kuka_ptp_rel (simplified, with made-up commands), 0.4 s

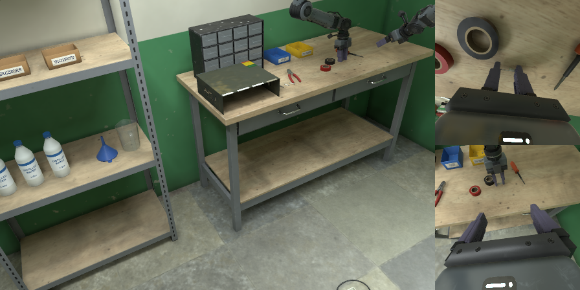R joints 48 47 -97 102 -15 3 -146, 375 -44 1109, 11 78 -61, 99 -6 11, 94. L joints -6 0 7 77 -21 -70 -72, 371 238 924, 2 -11 -99, 100 8 1, 32. Torso joints 771. Base. Camera -1198 -1258 1781, 34 74 -57, 88 -46 -7

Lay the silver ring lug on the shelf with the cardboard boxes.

L: PTP_REL {A1 2.11, A2 10.89, A3 -23.89, A4 1.09, A5 14.03, A6 -1.72, A7 3.47}
L: GRIP(29.5)
